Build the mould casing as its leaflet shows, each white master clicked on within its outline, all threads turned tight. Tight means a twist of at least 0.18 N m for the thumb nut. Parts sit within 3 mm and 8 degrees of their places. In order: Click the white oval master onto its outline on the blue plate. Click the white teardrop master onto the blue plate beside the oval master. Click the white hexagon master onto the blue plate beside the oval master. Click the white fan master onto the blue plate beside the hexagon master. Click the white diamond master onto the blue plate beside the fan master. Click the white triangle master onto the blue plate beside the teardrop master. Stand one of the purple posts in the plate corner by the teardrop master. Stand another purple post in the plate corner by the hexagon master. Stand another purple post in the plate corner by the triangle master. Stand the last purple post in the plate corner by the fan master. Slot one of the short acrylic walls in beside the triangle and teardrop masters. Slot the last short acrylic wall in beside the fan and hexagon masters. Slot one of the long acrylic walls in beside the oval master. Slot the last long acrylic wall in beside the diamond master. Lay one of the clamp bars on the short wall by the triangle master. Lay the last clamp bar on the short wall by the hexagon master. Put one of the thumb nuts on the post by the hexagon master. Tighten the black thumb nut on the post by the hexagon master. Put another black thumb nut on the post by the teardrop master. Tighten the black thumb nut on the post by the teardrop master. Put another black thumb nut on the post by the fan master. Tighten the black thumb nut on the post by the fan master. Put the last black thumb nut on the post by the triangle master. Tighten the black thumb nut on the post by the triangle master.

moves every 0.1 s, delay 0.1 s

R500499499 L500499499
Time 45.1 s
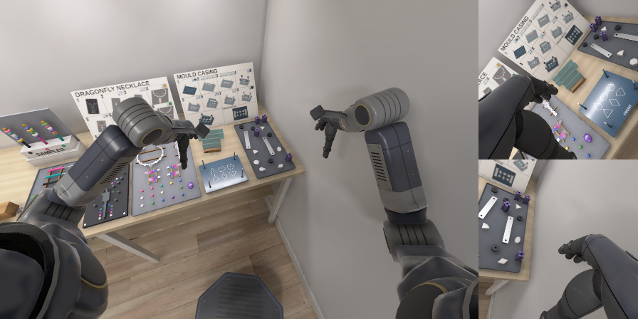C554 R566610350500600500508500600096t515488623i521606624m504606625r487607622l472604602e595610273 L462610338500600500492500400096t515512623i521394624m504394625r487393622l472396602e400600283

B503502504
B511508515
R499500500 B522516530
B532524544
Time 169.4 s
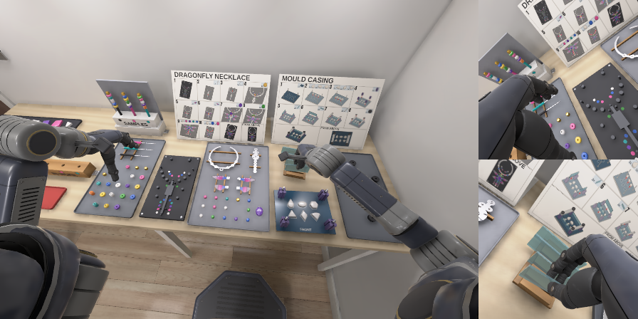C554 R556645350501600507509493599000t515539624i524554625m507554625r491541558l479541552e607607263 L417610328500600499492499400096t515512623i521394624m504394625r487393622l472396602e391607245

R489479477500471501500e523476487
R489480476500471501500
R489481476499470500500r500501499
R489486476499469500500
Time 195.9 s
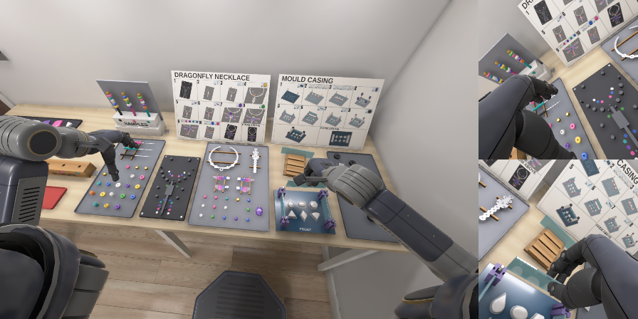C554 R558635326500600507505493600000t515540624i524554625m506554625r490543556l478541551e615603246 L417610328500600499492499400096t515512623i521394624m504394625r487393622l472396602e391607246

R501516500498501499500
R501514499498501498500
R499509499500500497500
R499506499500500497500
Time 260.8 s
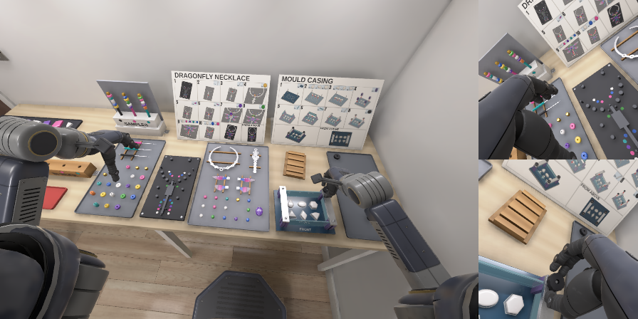C554 R577647326501600500516500599028t514526624i524568626m506568625r490542558l478541554e606615231 L417610328500600500492500400096t515512623i521394624m504394625r487393622l472396602e391607246

R501499500500453501500l500500503
R502498500501455501500l500501503
R502499500501454501500r500500502l500500502
R501499500501452501500r500500502
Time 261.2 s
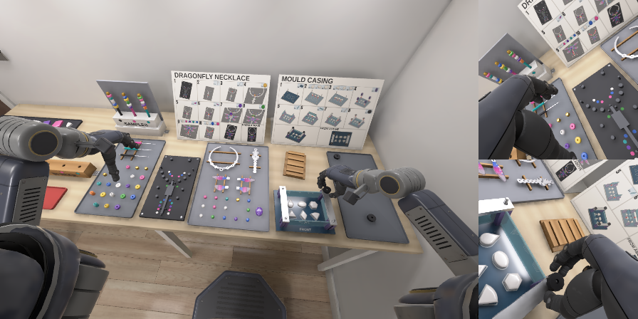C554 R578647325501600499447501585029t515525624i524568626m506568625r490540564l479540558e619598232 L417611328500600499492499400096t515512623i521394624m504394625r487393622l472396602e391607246

R500498501501451501500
R500499500500449500500
R500500500500447500500e497486552
R500499500500446500500
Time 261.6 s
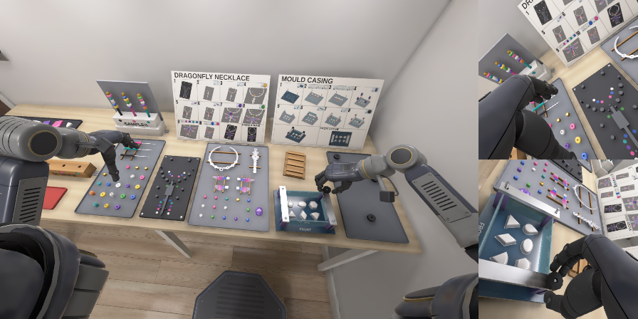C554 R578647326500600500404501526029t515525624i524568626m506568625r490540566l479539559e621593248 L417610328500600500492500400096t515512623i521394624m504394625r487393622l472396602e391607246

R500499500501446500500e488483554
R499500500500447500500
R499500500500447499500e480483548
R499499500500447499500
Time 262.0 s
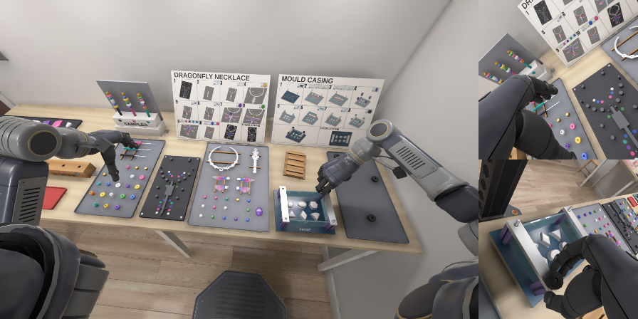C554 R578647326500600500415500448029t515525624i524568626m506568625r490540566l479539559e616586270 L417610328500600499492499400096t515512623i521394624m504394625r487393622l472396602e391607245

R500499499500457500500
R500500499500478500500
hold
hold
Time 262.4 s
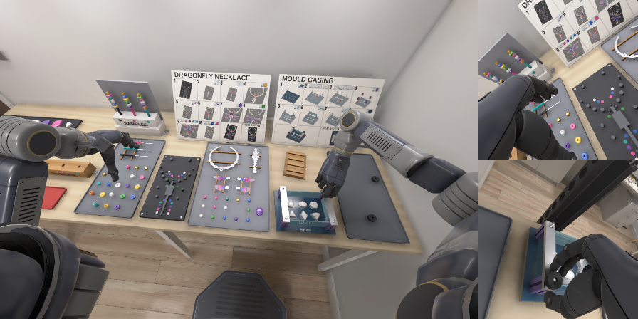C554 R578647326500600500459500409029t515525624i524568626m506568625r490540566l479539559e609581282 L417610328500600499492499400096t515512623i521394624m504394625r487393622l472396602e391607245

Rt500504500i500494500m500495500
hold
Ri500494500m500495500
Rt500503500i499500499m500500499
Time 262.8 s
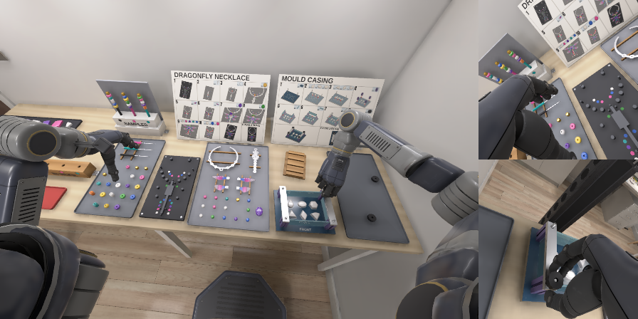C554 R578647326500600500459500409023t515528624i524566626m506566626r490540566l479539559e609581283 L417610328500600500492500400096t515512623i521394624m504394625r487393622l472396602e391607246

Rt500503500
Rt500501500i499496499m500498499
Rt500504499i499492499m500494499r500500499l500500499
Rt501509497i499489498m499491498r500500497l501500497
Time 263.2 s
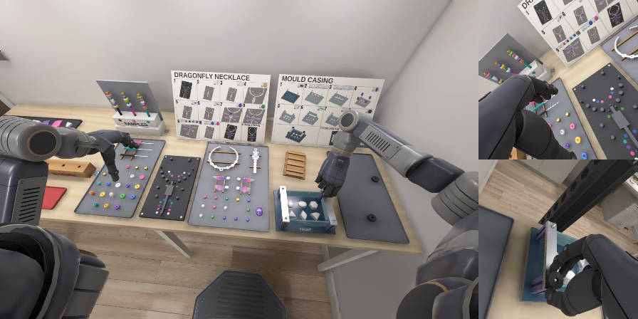C554 R578647326500600500459500409022t515530624i524566626m507566625r490540566l479539559e609581283 L417610328500600499492499400096t515512623i521394624m504394625r487393622l472396602e391607246

R500499499500510500500t501511497e503499496
R501500500500531500500r500500497
R501500500501548500500r500500497l501500498e519512467
R501499499501554500500l500500498
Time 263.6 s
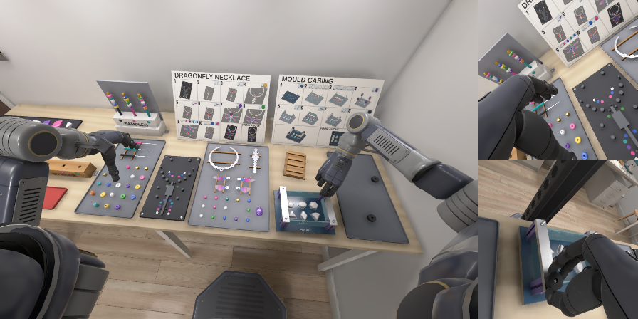C554 R578647326500600500433500425019t515530624i525564626m506564625r490540563l479539556e612583279 L417611328500600499492499400096t515512623i521394624m504394625r487393622l472396602e391607245

R501499499500554500500r500500497l500500498e519515452
R501499499500554501500r500500497l500500498
R501499499501554501500e511516446
R500499499501554500500r500501497l500501498
